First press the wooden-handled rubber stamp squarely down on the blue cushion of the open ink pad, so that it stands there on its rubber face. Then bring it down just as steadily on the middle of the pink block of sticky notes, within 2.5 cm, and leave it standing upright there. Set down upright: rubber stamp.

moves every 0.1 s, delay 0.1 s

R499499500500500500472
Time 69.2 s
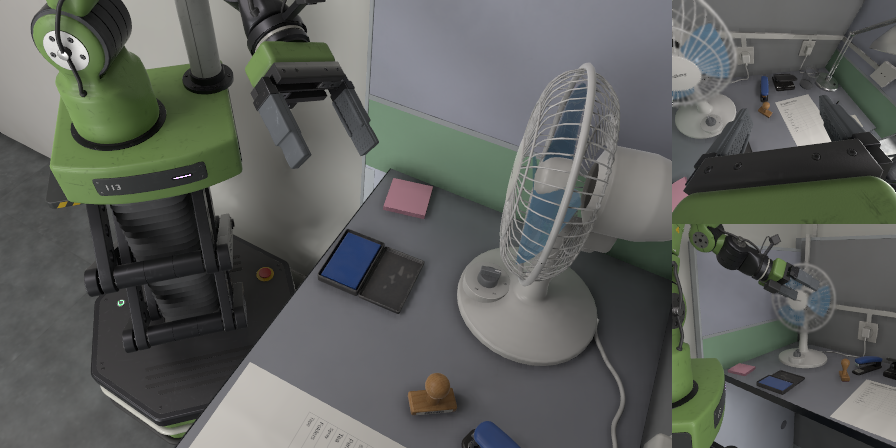C549 R501596357544543421429463440094e444522419

R501503498
R506510494501501499500
R512520487503504497500
R518530481506508495500
R519534479509512493500
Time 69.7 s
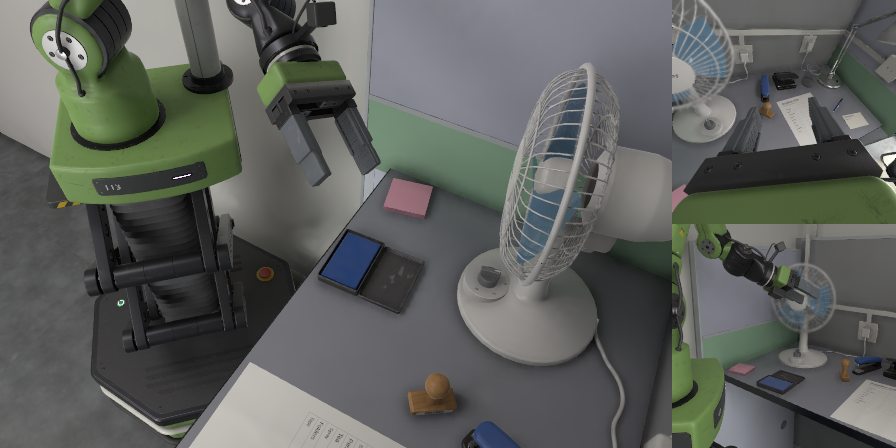C549 R505602353542544421426467442066e450524417

R518533480511513491500
R517530482511514491500
R515528483511514491500
R515527485511514491500
R514526486511513491500
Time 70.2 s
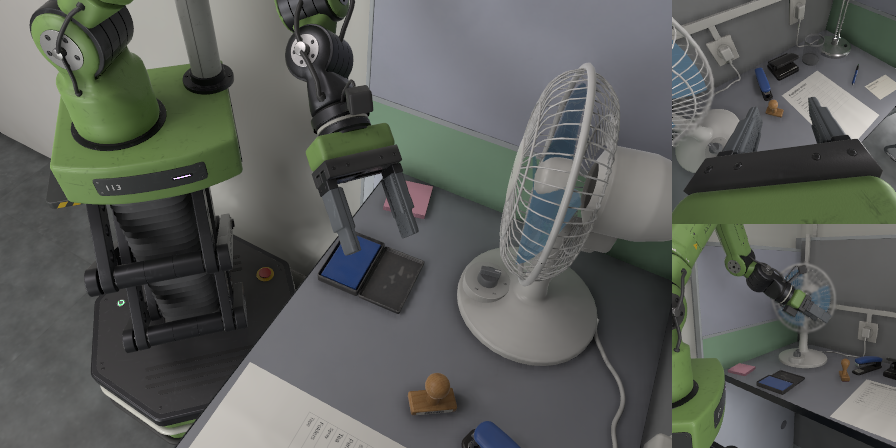C549 R515619343530554421410489458066e466537410

R514526486511513491500
R515526485511514491500
R515526485511514491500
R516528485511513491500
R516531483511513491500
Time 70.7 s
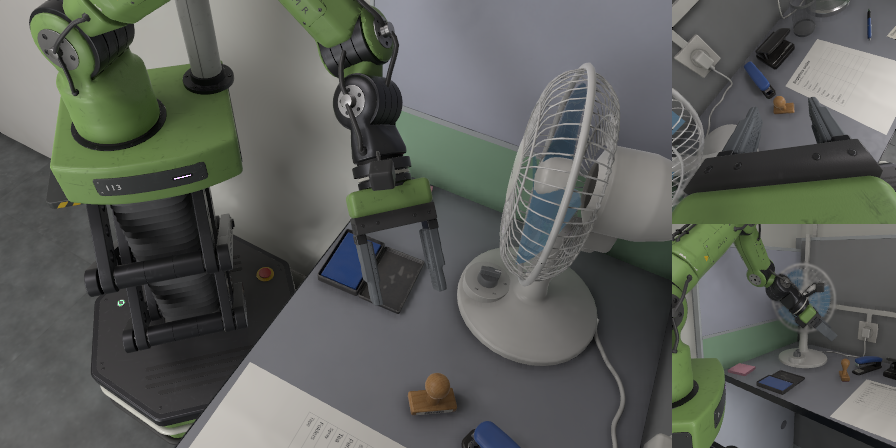C549 R523634335520566427402510482066e474549401

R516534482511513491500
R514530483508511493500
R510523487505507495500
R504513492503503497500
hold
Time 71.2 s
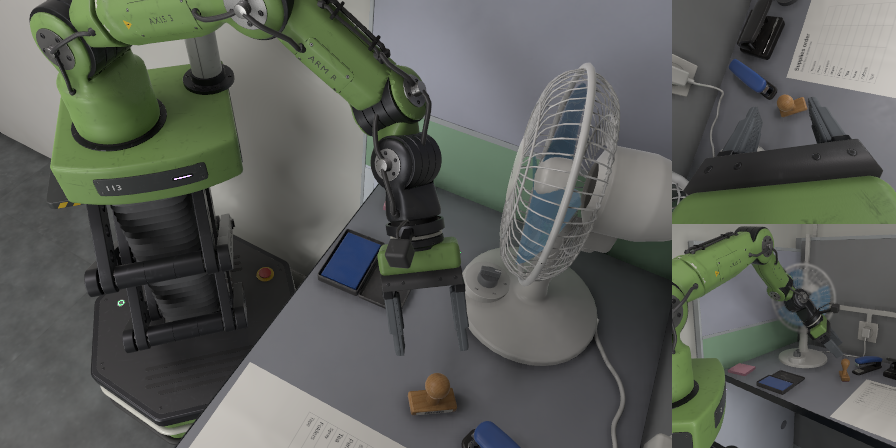C549 R531650326515574434403523503066e480566392

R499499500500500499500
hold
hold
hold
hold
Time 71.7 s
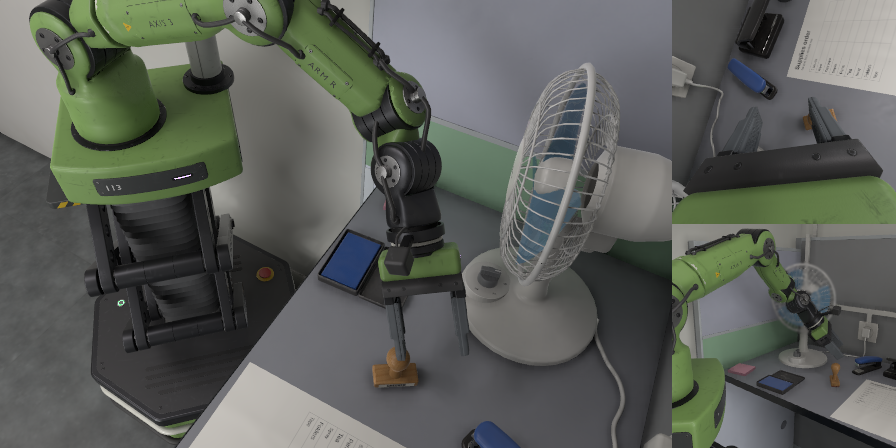C549 R531651326516574435403524504066e480567391

hold
R498497502500500500516
R493493506
R487491511501501501500
R476499518502503501500
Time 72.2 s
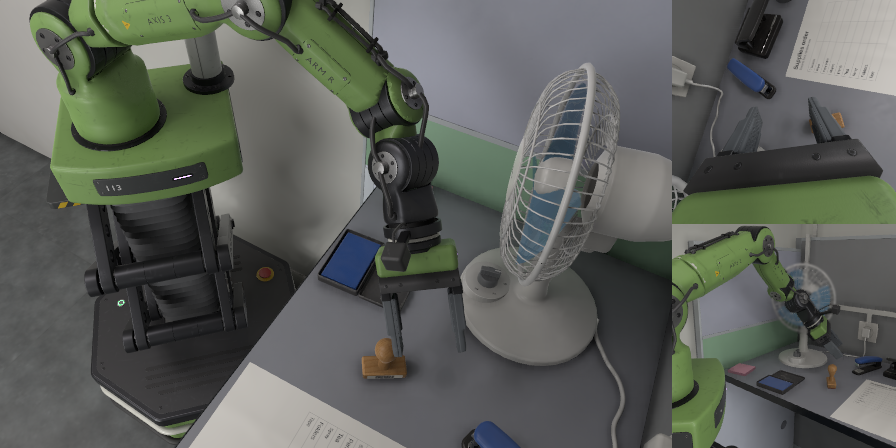C549 R529649327516574435403524504066e480565391

R469513521502504501500
R474530511502503502500
R485540497502502502500
R494536490502502501500
R499523491
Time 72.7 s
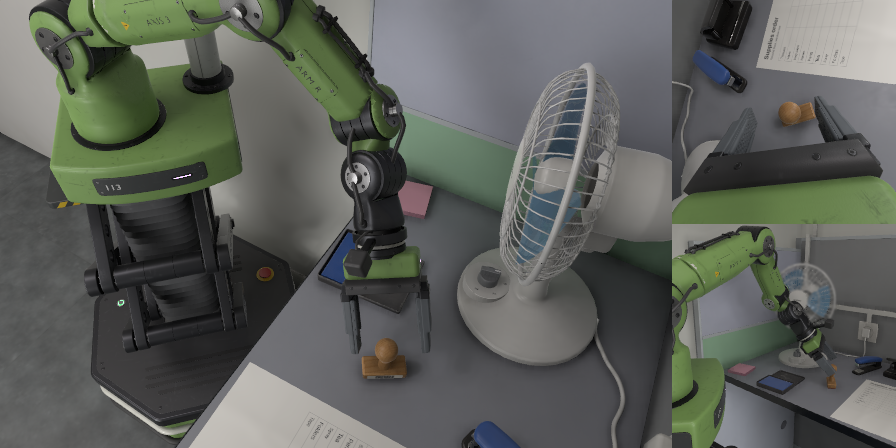C549 R518662332510577437403521509082e480566391

R500509495
R499502499
hold
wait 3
R499497501
R499496501
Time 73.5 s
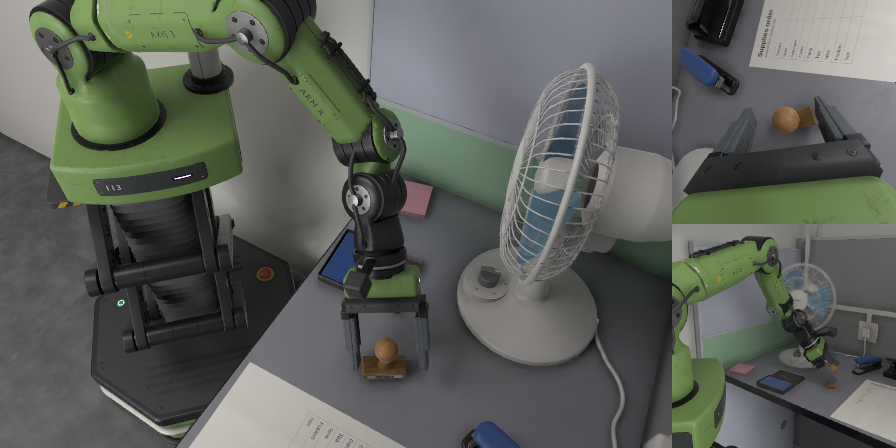C549 R519666330510577437403521510082e481571389

hold
hold
hold
R497499501500500500474
R496499501500500500460
R497499501500500500460
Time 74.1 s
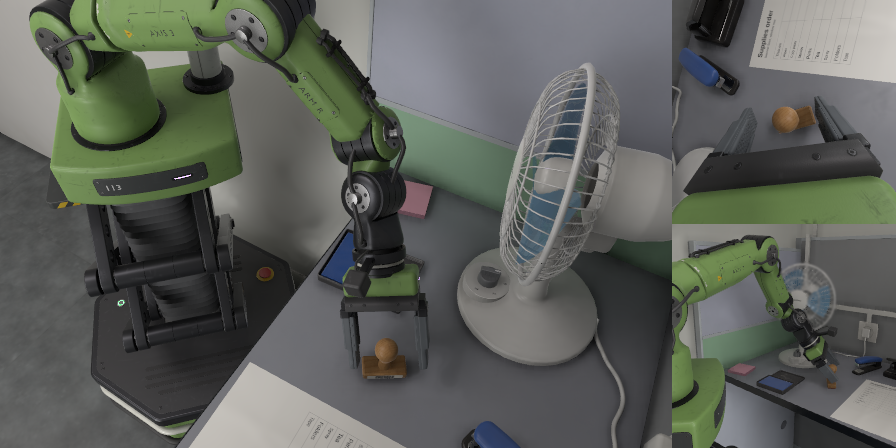C549 R518666330510577437403521510082e481570389

R498499501500500500460
R499499501500500500460
R499498501500500500460
R499498500500500500460
R499498500500500500460
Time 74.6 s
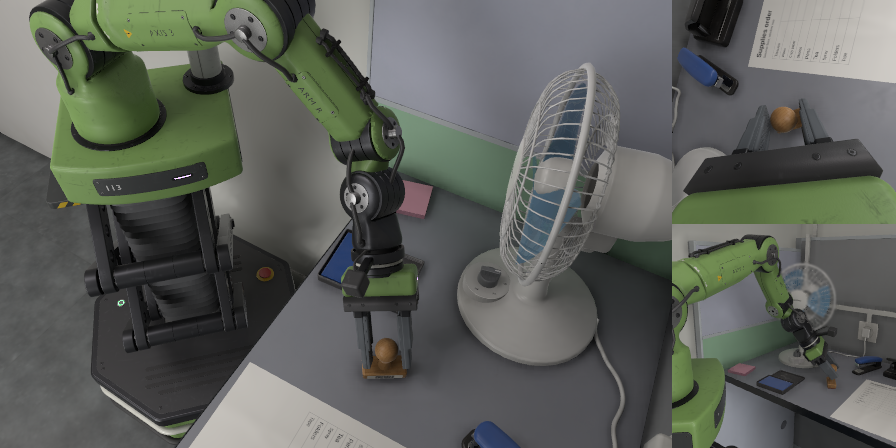C549 R518666330510577437403521510030e481570389

R499499500500500500470
R499498501
R498491503500499499500
R498483507500496499500
R497478516499491500500e490474503
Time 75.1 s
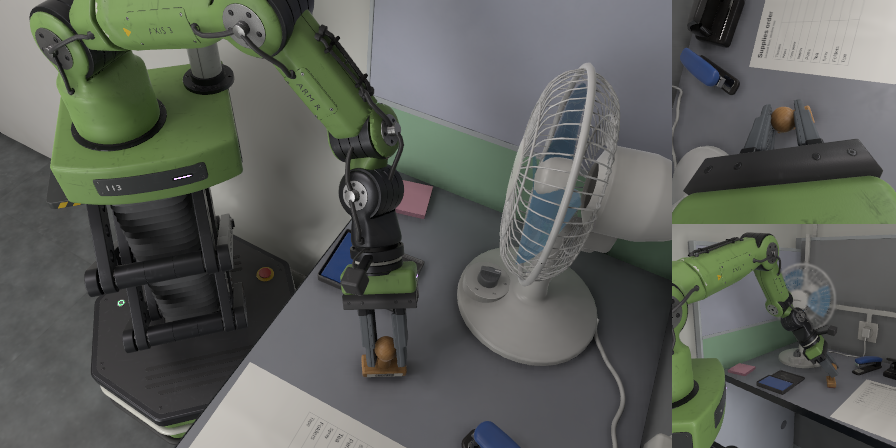C549 R518663331512577438403521508029e480567389

R495477526500486500500
R494481530500483500500
R494486530500482500500
R495491530500481500500
R496493529500481500500
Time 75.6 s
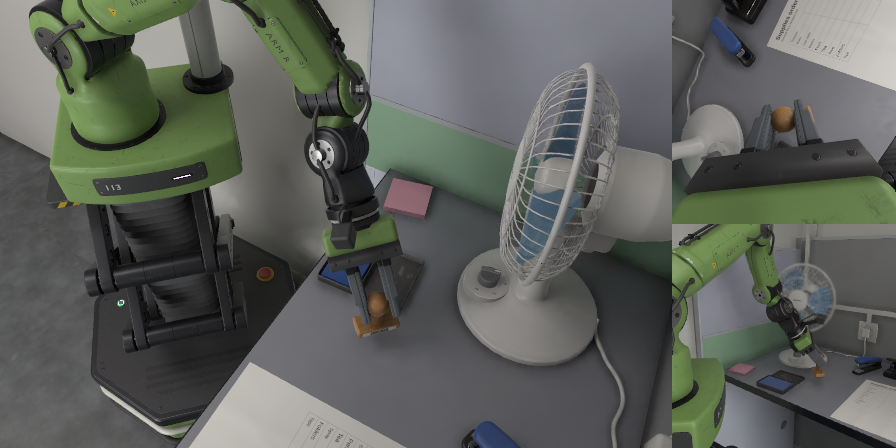C549 R516655344528577442404521482029e474555391

R495495528500481500500
R495496528500481500500
R495497528500482500500
R495498529500482500500
R494500530500481500500
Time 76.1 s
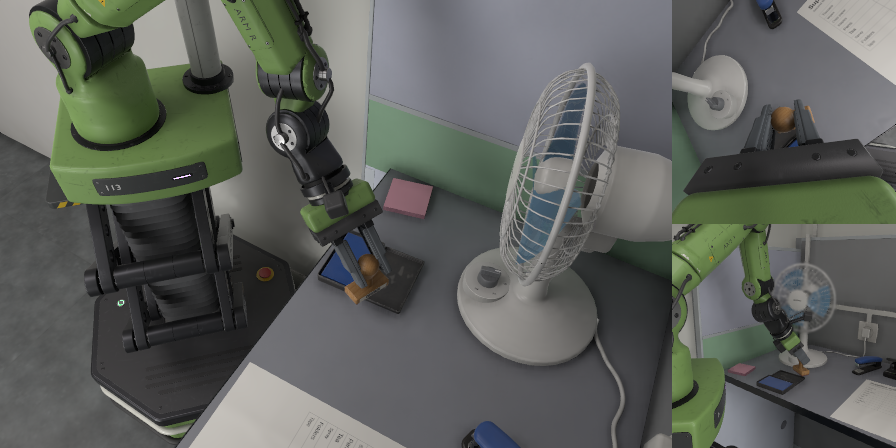C549 R514654360547577456417521448029e469547392

R494500532500481500500
R493502533501482500500
R493504534501483500500
R494507528500487500500
R495508520500491500500
